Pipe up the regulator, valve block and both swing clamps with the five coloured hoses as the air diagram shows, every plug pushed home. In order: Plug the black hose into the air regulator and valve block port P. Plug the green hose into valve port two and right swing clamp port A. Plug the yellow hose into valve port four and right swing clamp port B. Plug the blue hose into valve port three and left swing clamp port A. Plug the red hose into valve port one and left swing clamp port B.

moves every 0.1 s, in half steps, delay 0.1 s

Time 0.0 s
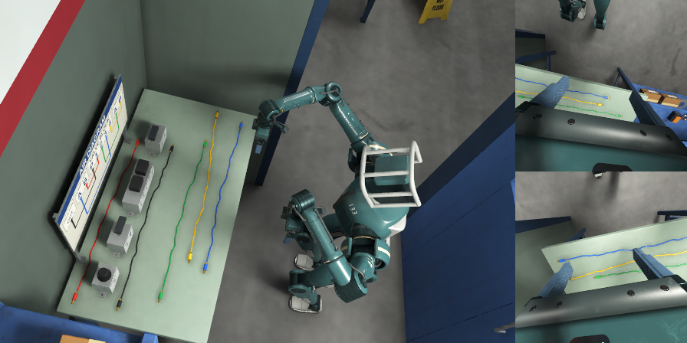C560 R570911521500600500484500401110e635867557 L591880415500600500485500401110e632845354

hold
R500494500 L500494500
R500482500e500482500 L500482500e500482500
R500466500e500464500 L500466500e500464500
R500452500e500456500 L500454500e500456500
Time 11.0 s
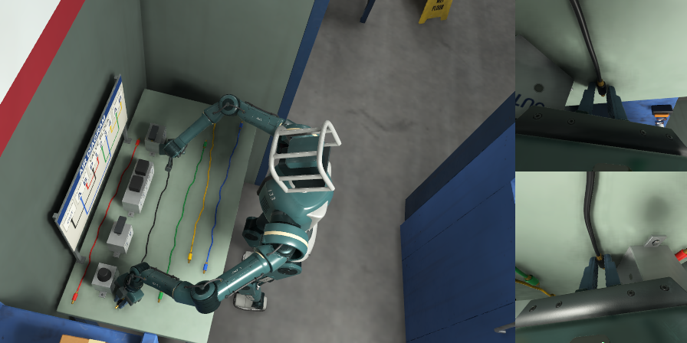C560 R478972538493587549401501485013e535884543 L443972363461586468565501424026e522886350

L502502497
L502498497
L503494502
L507494511
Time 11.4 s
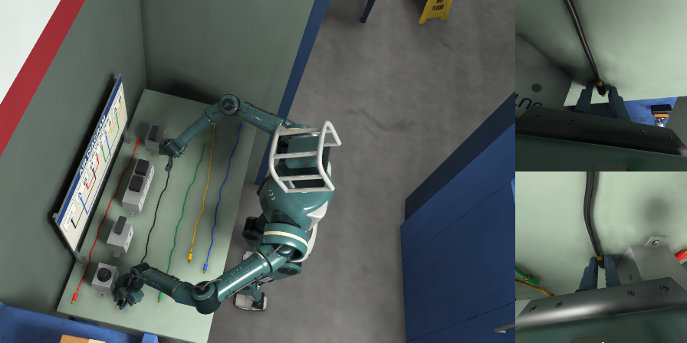C560 R478972538493587550401501485013e535884543 L444972362461586467566501425028e523885350

L507502511
L503510506
L499512502
hold
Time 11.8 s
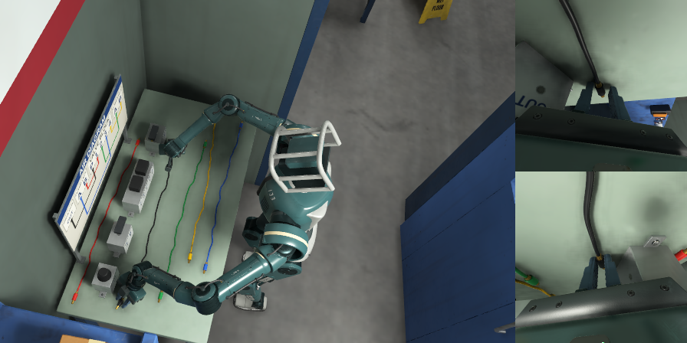C560 R478972538493587549401501485013e535884543 L445972363461586467566501425028e523885349

hold
L498506499499500497472
hold
L499506497500500500500
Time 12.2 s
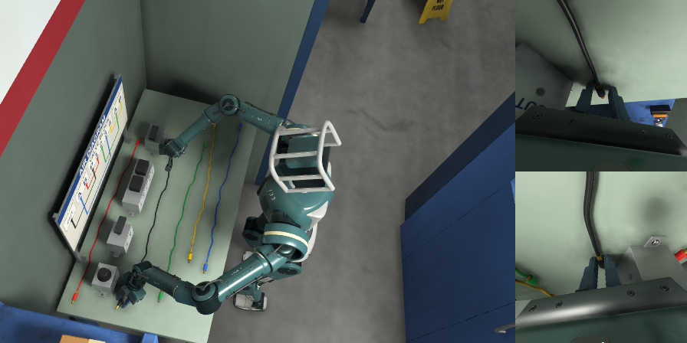C560 R478972538493587549401500485013e535884543 L445972364461586467566501424024e523885350

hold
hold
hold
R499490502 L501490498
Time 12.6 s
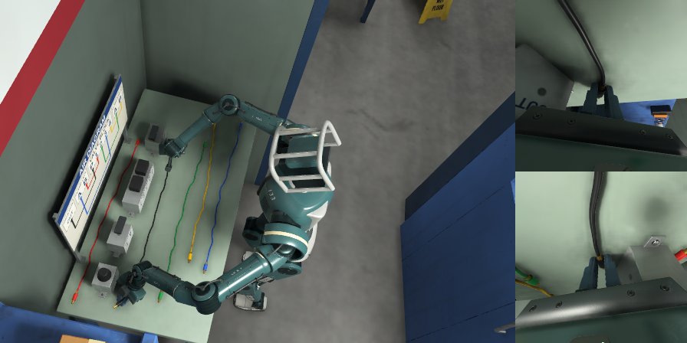C560 R478972538493587549401500485013e535884543 L445972364461586468565501424014e523885350

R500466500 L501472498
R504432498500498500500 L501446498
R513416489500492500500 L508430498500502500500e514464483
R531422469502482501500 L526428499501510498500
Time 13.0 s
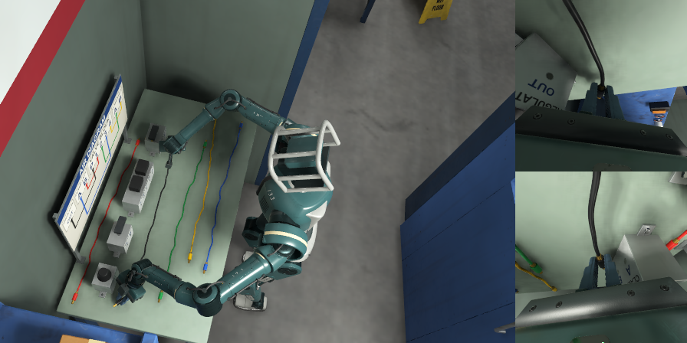C560 R478962537492587549401500484013e537879546 L445964364461586467565501424016e524883347

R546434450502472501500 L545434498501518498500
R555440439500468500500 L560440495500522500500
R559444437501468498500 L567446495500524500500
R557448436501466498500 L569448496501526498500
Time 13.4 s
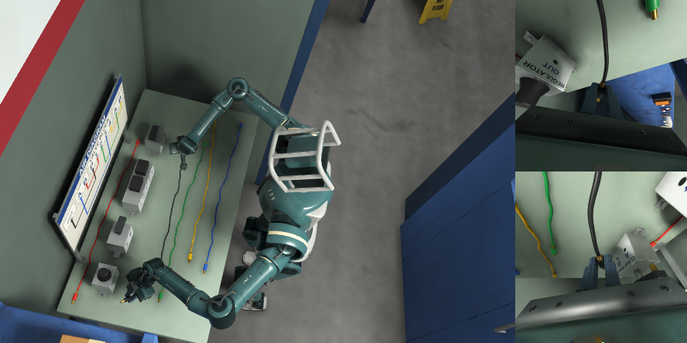C560 R488948526481587546407500463013e542867551 L456949363457586473554501416014e535876337

R552452433501464498500 L566448496499526497500
R544460426500464500500 L565452498498526499500
R534470420500464500500 L563458499500528500500
R523480419501464498500 L547474502501530498500
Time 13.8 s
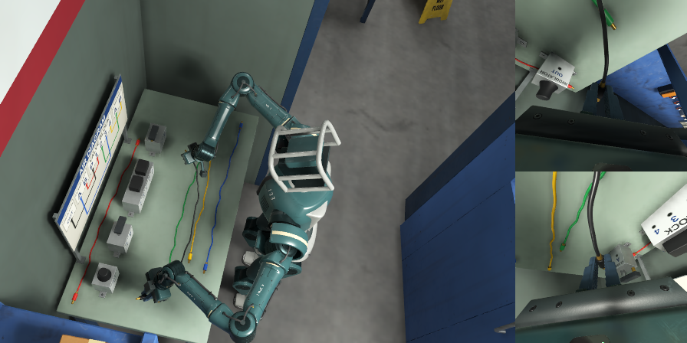C560 R499938510469587540420500439013e544859551 L471937361453586481537500407013e552877325

R513488416501464498500e482484458 L529490505501530498500
R503498410500464500500e477490450 L514504508500532500500
R495504407500464500500e473500446 L508514509500532500500
R490510407498466499500e472508445 L502518513500530500500
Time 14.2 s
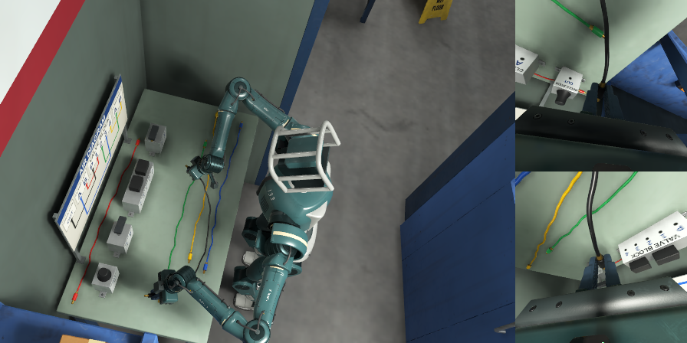C560 R501936491460586531440501420013e540856542 L477935362450586493514500401013e564882321

R483516405498464499500 L495524513502530501500
R470524412500464500500 L477530512500528500500
R458530421500466500500 L457536515500526500500
R437538446497472501500 L437538515500518500500
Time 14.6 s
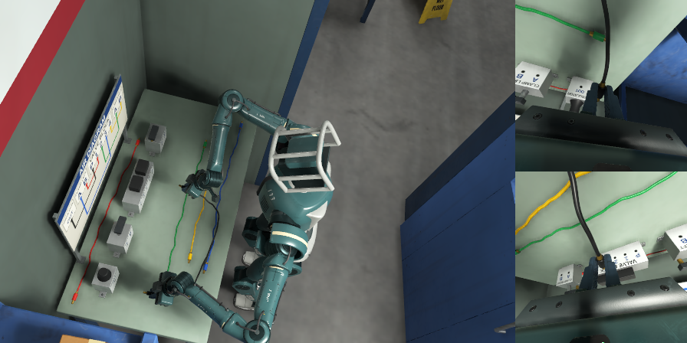C560 R496940471454587519464501407013e534859529 L474941365450587504491500400013e564882321

R419544473497476501500 L426538513500510500500
R414544497500484500500 L428536514500506500500
R418542511500490500500 L433532513499504502500
R436532512499492502500 L449522508499504502500
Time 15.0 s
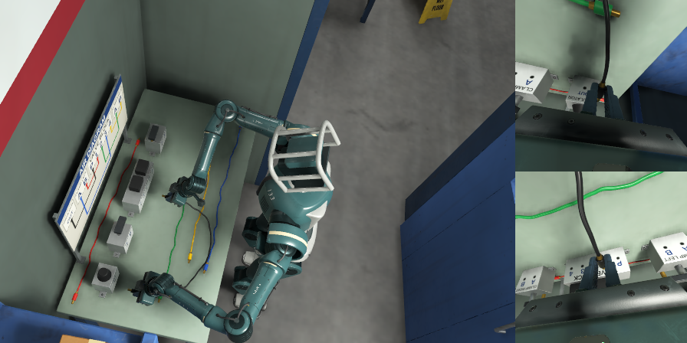C560 R479949466452587511479501402013e530867523 L458950369451587508483500401013e549879327

R457522510 L468514505
R479510509500498500500 L485506503
R494502503
L500500500
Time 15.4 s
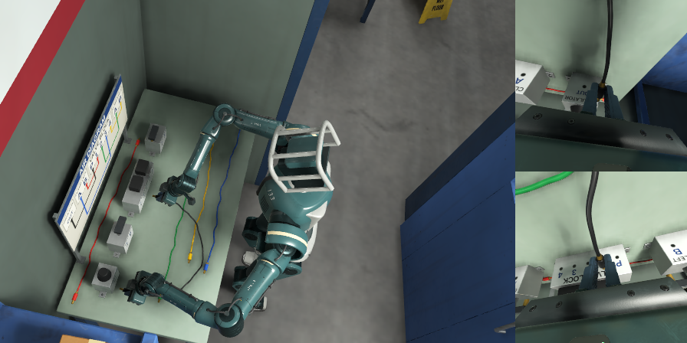C560 R471953467451587509482500402013e529872522 L452953370451586509482500402013e542879331

hold
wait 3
L503500499
hold
hold
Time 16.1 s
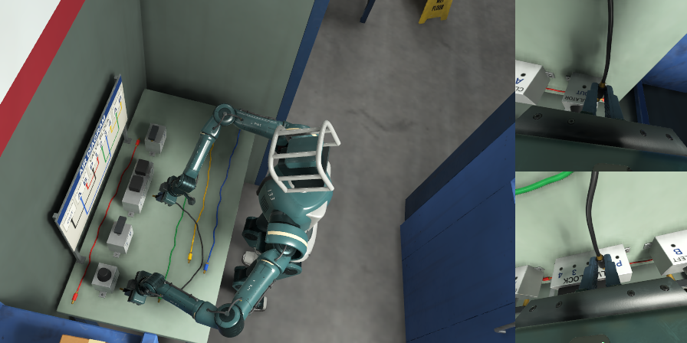C560 R471953467451587509482500402013e529872522 L452953370451586509482500402013e542879331

hold
R492512493 L497508510499500493500e480492514
R484524484 L493520521499500486500
R475536475 L488532533497500477500
R469540469 L488538537494500474500
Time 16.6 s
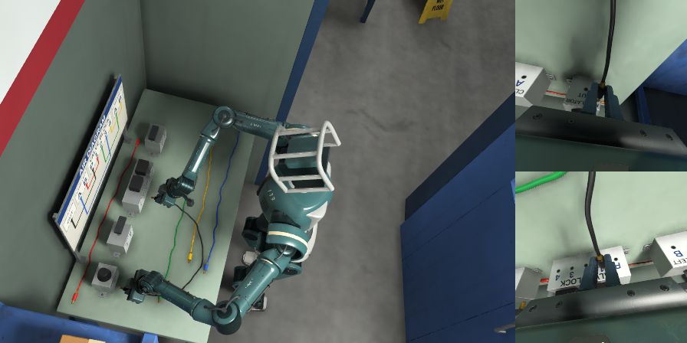C560 R470956466451587509482500402013e528875520 L451955372455589509482500402013e538878334

R475536475 L490532534495500476500
R480526482 L492522526498500483500
R483512493 L490510513
R485502498 L485502506
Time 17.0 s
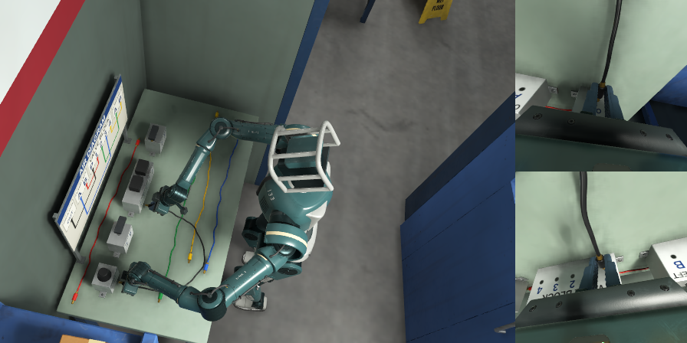C560 R464963460451587509482500402013e527882512 L449962379471596506482500402013e527880344

R485500503 L483498502500500500500
R485500503 L485500503
R485498503 L485500503
R485498503 L485500503
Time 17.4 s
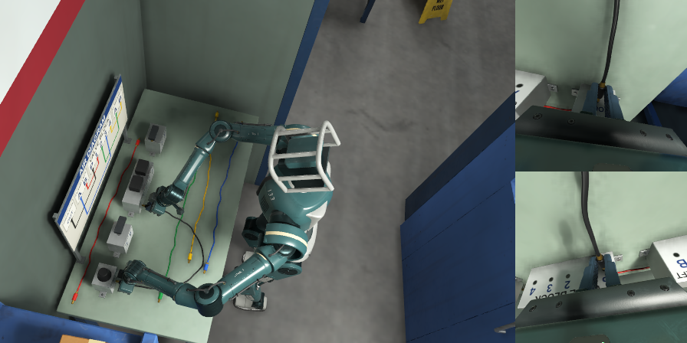C560 R460964460451587509482500402013e527884510 L446963380472596506482501402013e525881347

R485500503 L483498502
R482500504 L480498503
R482500504 L482498504
hold
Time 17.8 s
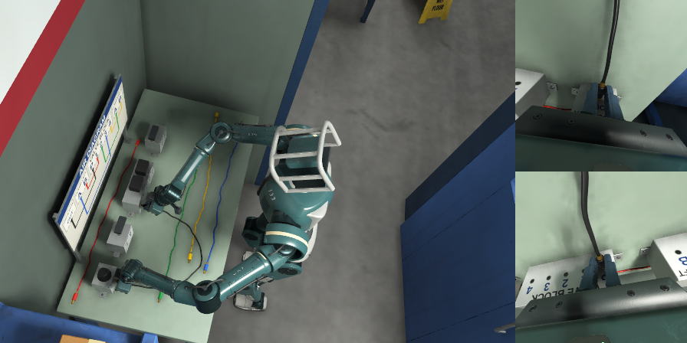C560 R459964461452587509482501402013e527885509 L444963381474596506482501402013e523882350

hold
R479502504 L477496503
R469502506 L468496505
R461502508 L459498507
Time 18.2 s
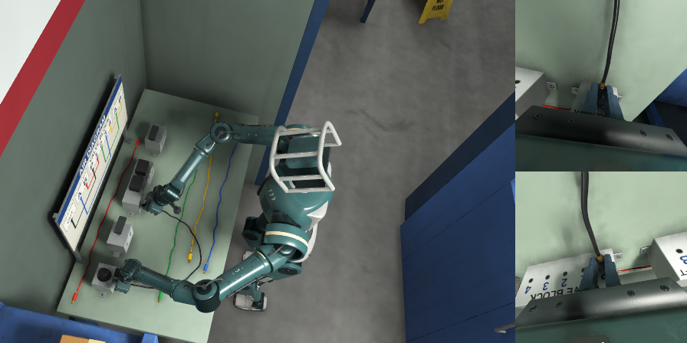C560 R458964461452587509482501402013e527885509 L444963381474596505482501402013e522882351

R453502510500498504500 L452498507e485502522
R448502510 L454498508e486498520
R452502507 L452498507
L450498506
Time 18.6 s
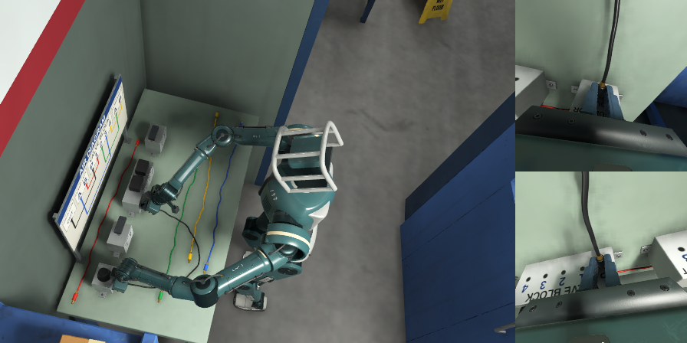C560 R456963461454588509482501402013e527887507 L442963381477597505482501402013e519883355

R454502508 L455498507
R467502506 L470498504
R479502504 L485500503
R490502501 L496500500
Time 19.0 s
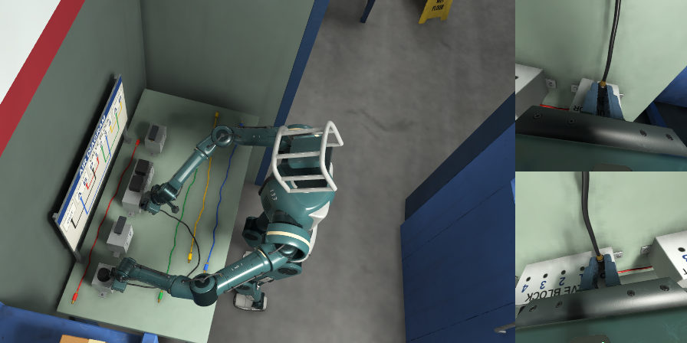C560 R456964461454588509482501402013e527887507 L442963381477597505482500402013e519883355

R499500502 L504500498
R502500501 L505500498
hold
hold
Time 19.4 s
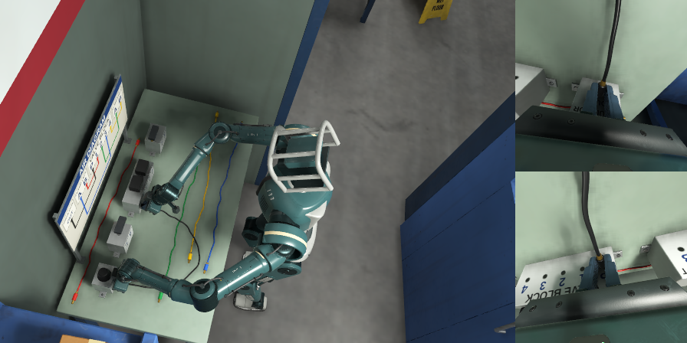C560 R456964461452587509483500402013e527885509 L442963381472596506482501402013e522881350

hold
hold
R502500501502500501519 L505498498500500500519
hold
hold
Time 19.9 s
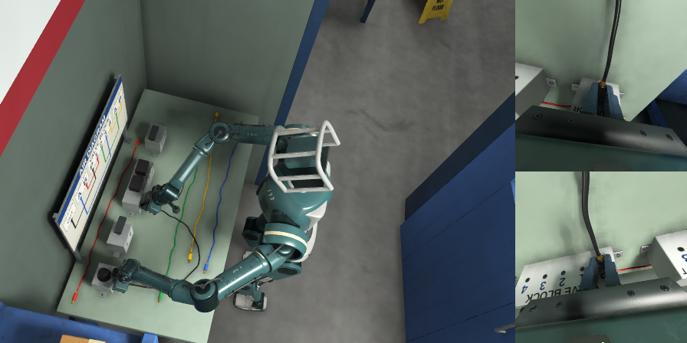C560 R457964461451587509483500401016e527885509 L442963381472596506482501402015e522881350

hold
hold
hold
R505490498 L507492499
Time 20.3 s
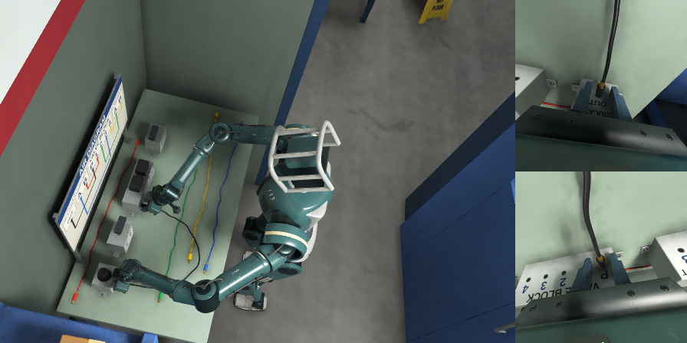C560 R457964461451587509483501401032e527885509 L442963381472596506482501402032e522881350

R514472496 L517474498
R527454506499506502500 L526456494499494502500
R543444522499514502500 L536446493498484503500e529464468
R546452544500522500500 L536456493499476506500
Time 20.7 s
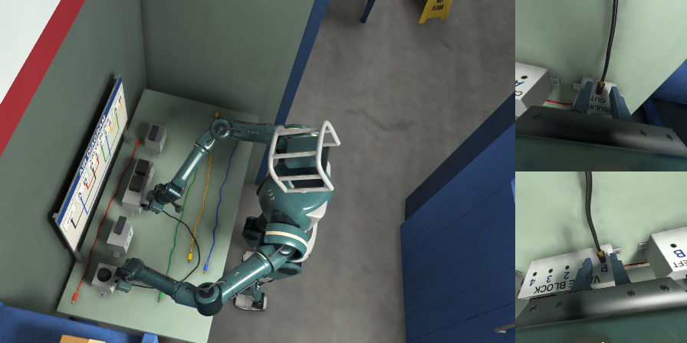C560 R460958461451586510481500402032e527880512 L446957380471596505484500401032e525878346

R541474562499530497500e509462542 L526474494498468508500
R536490574499536497500 L520492493497464510500e516500484
R536494578500538500500 L517496494497464510500e512508486
R537494576500538500500 L520496493497464510500
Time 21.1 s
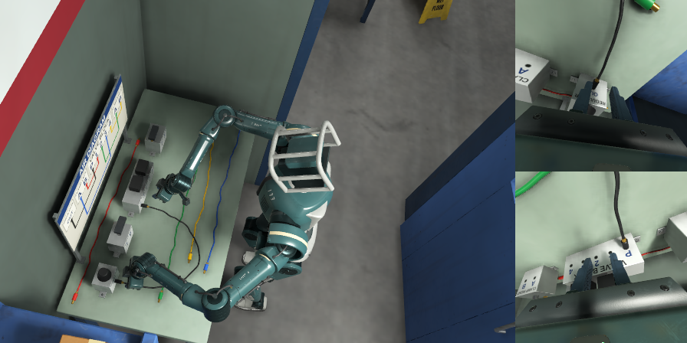C560 R469951474454587519461500408032e529871522 L452950379465594496506498400032e531874341

R537496576500538500500 L519494495499464511500
R537498576501538498500 L520496493499464511500
R538498575501538498500 L520498493497464510500
R539498573500538500500 L522500494496464507500
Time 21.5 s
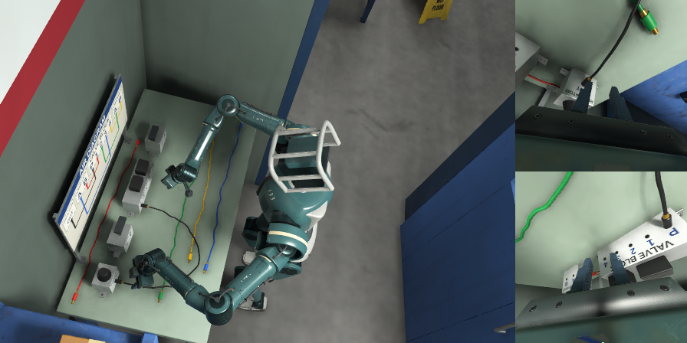C560 R478950491462587532436500423032e532868532 L456949377460590484533498406032e533875339

R541500574500536500500 L525502493499462506500
R541502574500536500500 L526504494499462506500
R544504573501538498500 L527504492497464505500
R545506571501536498500 L529506493498464503500e493494508
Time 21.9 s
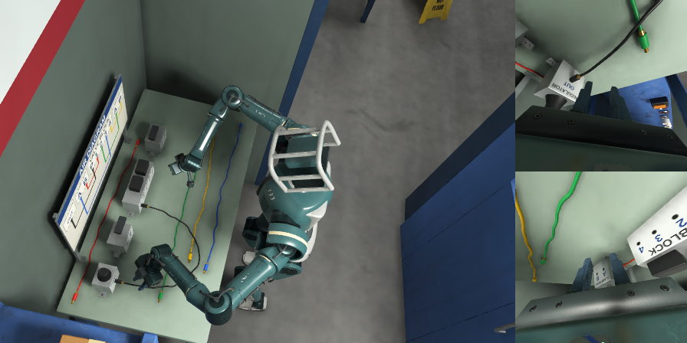C560 R487950507472587541417499444032e536867542 L462950376462588471559499419032e532875340

R545508571500536500500e526494543 L532508493499462502500
R546510572500538500500 L533508494499462502500
R546510572500538500500 L533512494499462502500
R549512572501536498500 L533512494500462500500
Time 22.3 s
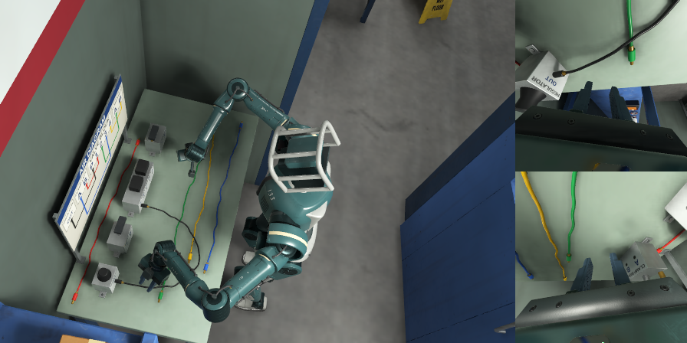C560 R497952523485587547405500470032e542867551 L468951374469587461579500439032e530875341

R549512572501536498500 L535512495500462500500
R548512569500536500500e540524550 L535512495500464500500
R548512566500536500500e541528549 L533512494500466500500
R540512555500530500500e533520535 L528510495500470500500
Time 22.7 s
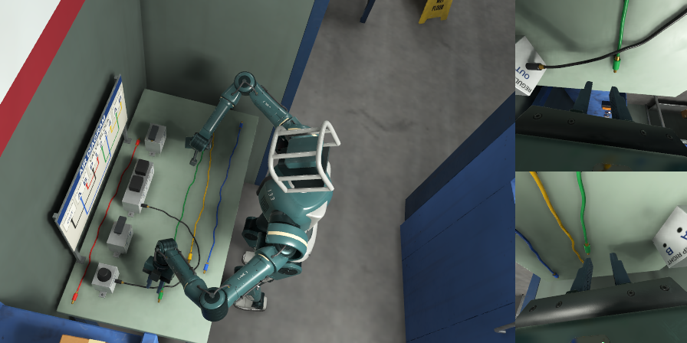C560 R508954539499587550400500498032e550870562 L476954373481587454593501464032e529876343

R527508541500522500500 L522508498500478500500
R516504525500514500500 L513504498500486500500
R506500510
hold
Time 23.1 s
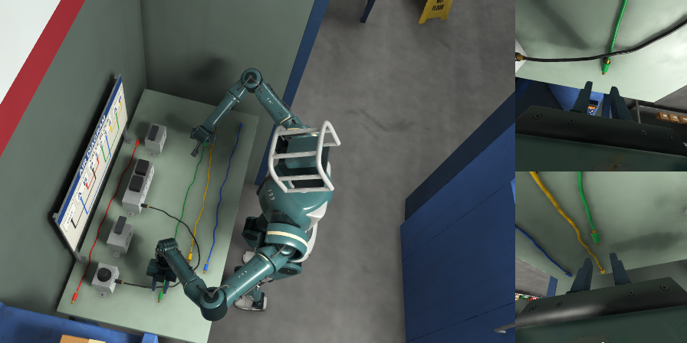C560 R515956548508587549401500516032e557872568 L481956372489587451598501481032e528877343

R500500500
L500500500
R500508500 L500508500500500500495
R501522498 L501520498
R502538497501502498500 L502534497500498500500
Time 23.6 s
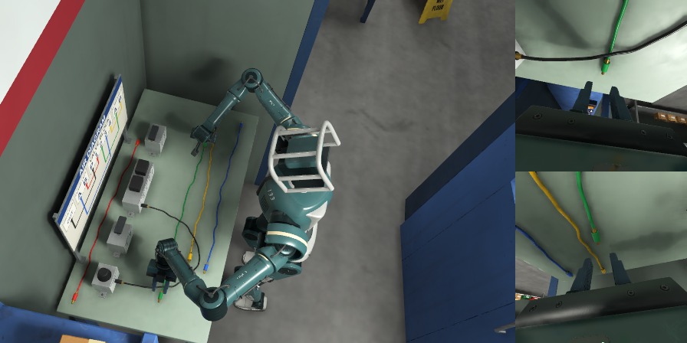C560 R515957548508587549401500516032e557873568 L481956372490587451598501481030e528878343

R502552497e489538496 L502546497
R502554497500502500500e492546498 L502550497502498501500
R502546497 L501542498
R501536498 L501532498
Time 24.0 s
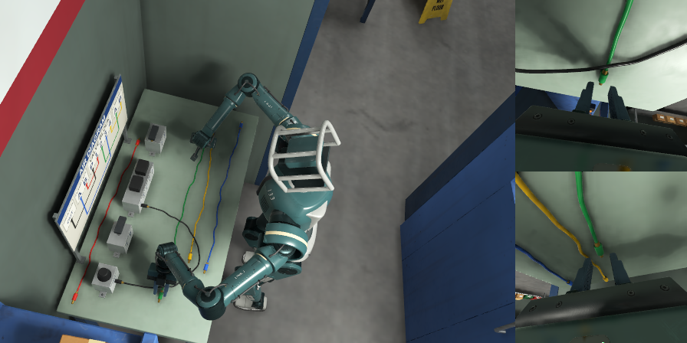C560 R516967548510587549402501518032e554880567 L481965371490587451598501483027e527881344

R500526500 L500522500
R500516500 L500514500
hold
hold
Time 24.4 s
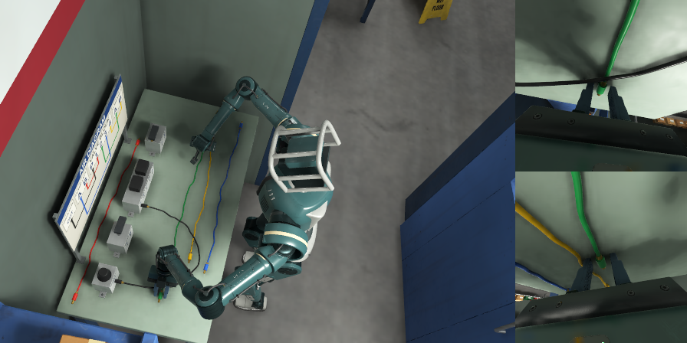C560 R516972547509586549402501518032e553883566 L482971371490587452598502483027e526884345

R500506500500500500468 L499500502500500500473
hold
hold
R497506501
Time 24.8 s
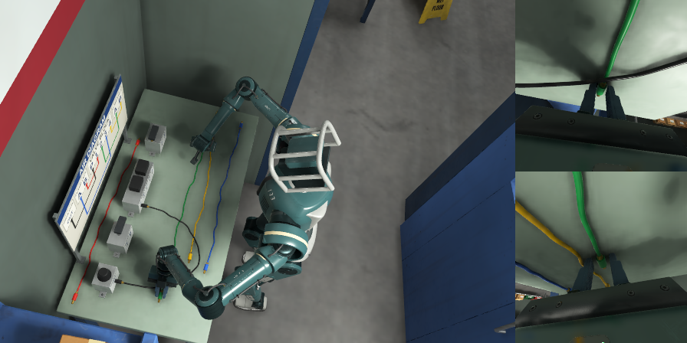C560 R516972547510586550402501518025e553883566 L482971371490587452598502483015e526884345

hold
R499506502499500502500
L501498498
L504490493500498500500
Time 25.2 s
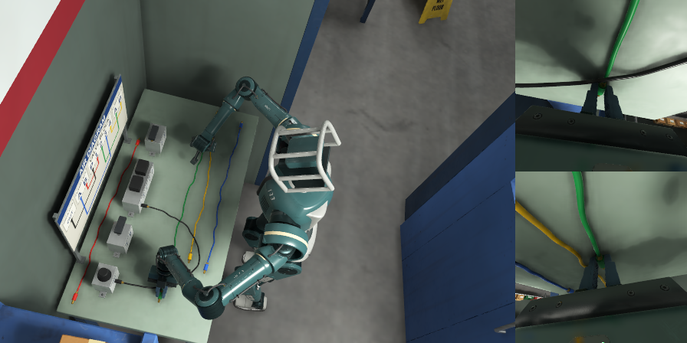C560 R516972547510586550402501518013e553883566 L482971371490587452598502483013e526884345

L509484484498496499500e518504480
L514490471498490499500
L520502461500484500500
R499506502 L515510465500486500500
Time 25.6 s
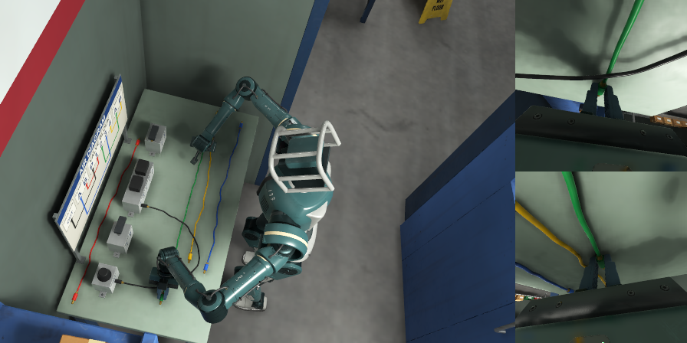C560 R516972547509586550402500518013e553883566 L484969368492587452599501486013e529884342

L510514471497490501511
L503510479
hold
L501500503498500499500
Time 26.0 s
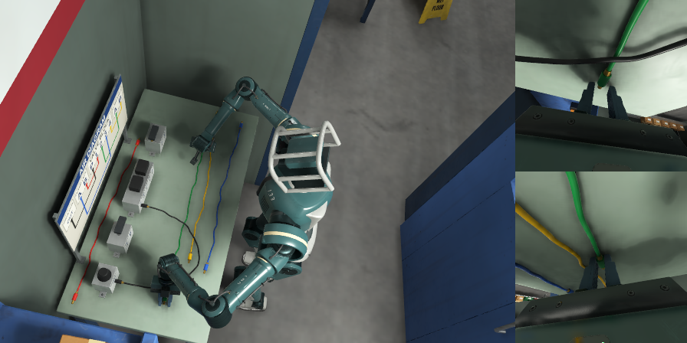C560 R515972547509586549402500518013e553883566 L486971362495587451600502494024e532885339

L501500503
L499506502
L500512500
L500508500
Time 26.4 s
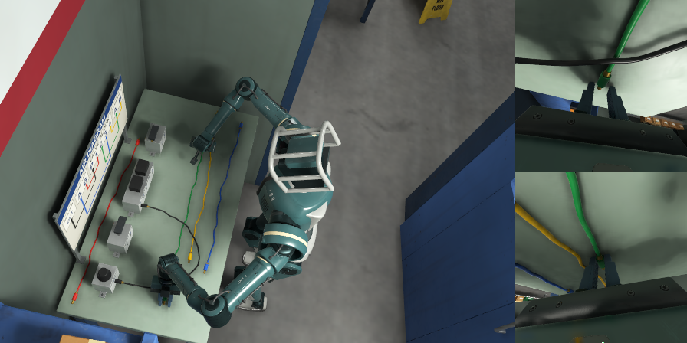C560 R515972547509587549402500518013e553883566 L486972363496587451600501494024e531886340

hold
hold
L500508500500500500476
hold
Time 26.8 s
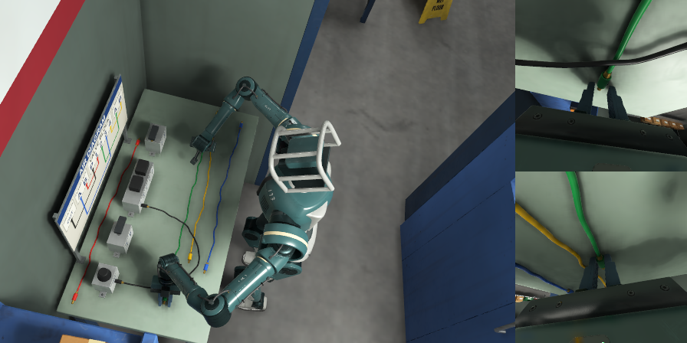C560 R515972547509587549402500518013e553883566 L486972363496587450600501494024e531886340

hold
hold
hold
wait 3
L496508500502500501525
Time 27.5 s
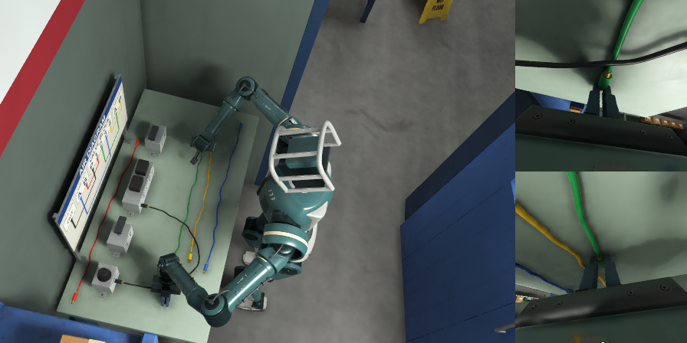C560 R516972547509587549402500518013e553883566 L487972363496587450600501494007e531886340

hold
L498508499
hold
hold
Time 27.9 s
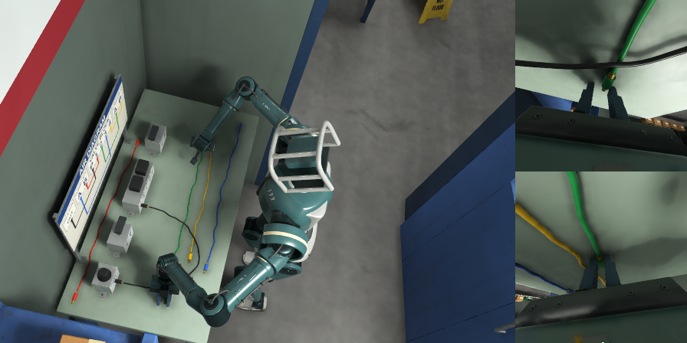C560 R515972547509586549402500518013e553883566 L485972363495587451600503494030e531886340

hold
L508500498
L508484498
L503458499
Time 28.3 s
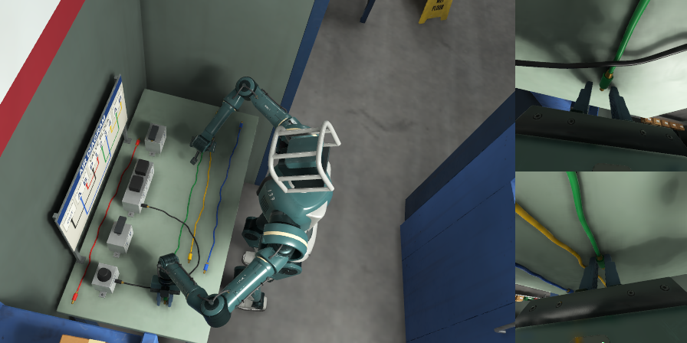C560 R515972547509586550402500518013e553883566 L486971363496587451600502494032e531886340

L501438503
L500440500
L499454502
L499470502
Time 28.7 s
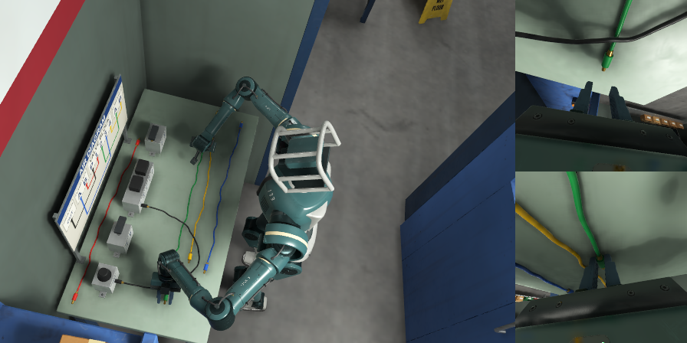C560 R516972547509586549402500518013e553883566 L486959362495587451600502494032e534882337

hold
L500498500
hold
hold
L499512513500502500500e491494508
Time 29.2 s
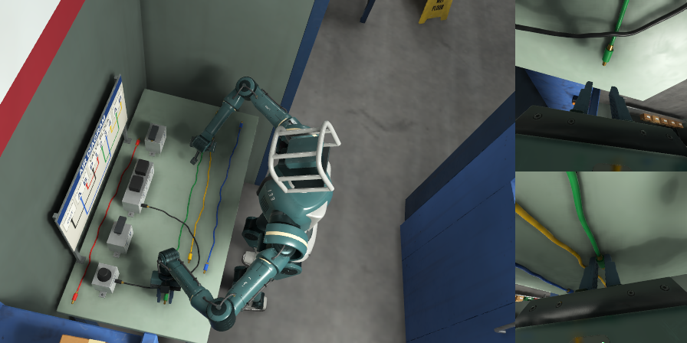C560 R516972547509586549402500518013e553883566 L486956362496587451600502494032e535881336

L500524525
L500536532498502499500
L502548533498504499500
L502552522
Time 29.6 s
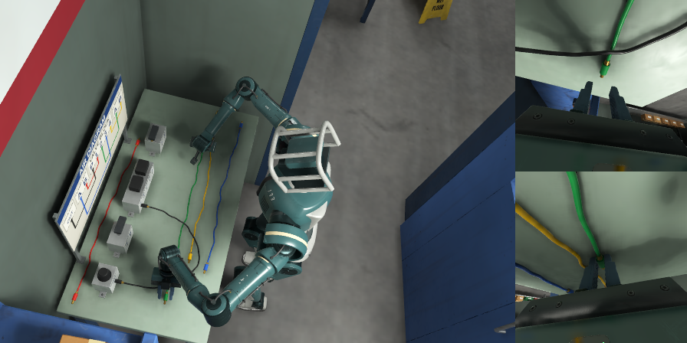C560 R515972547509586549402500518013e553883566 L487963368495587450600501492032e531882340

L501546507
L500534500
L500522500
L499512502
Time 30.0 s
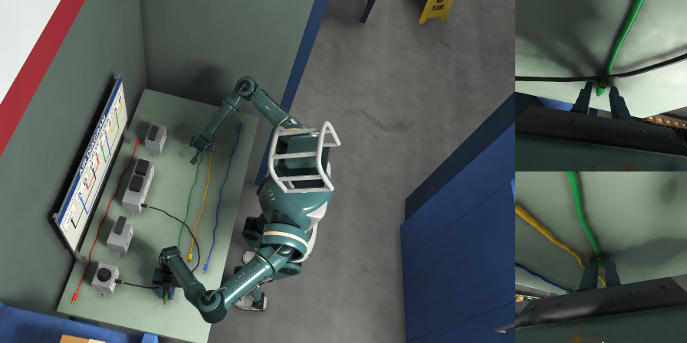C560 R515972547509586549402500518013e553883566 L487972370495587450600501491032e528886343

L499508502502500501468
hold
hold
hold
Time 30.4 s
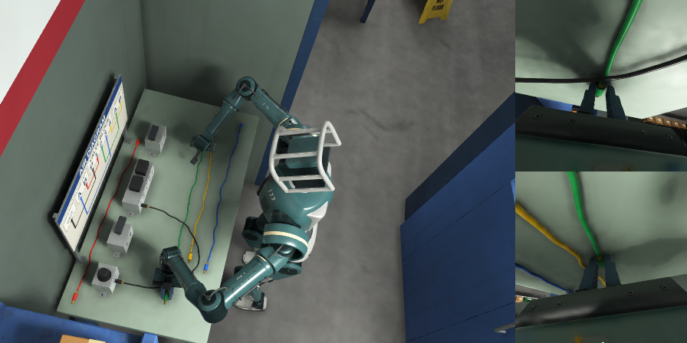C560 R516972547508587549402499518013e553883566 L488972370495587451600501491015e528887343

hold
hold
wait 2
R501486503 L496486500
R501464503499498497500 L494464503502502501500
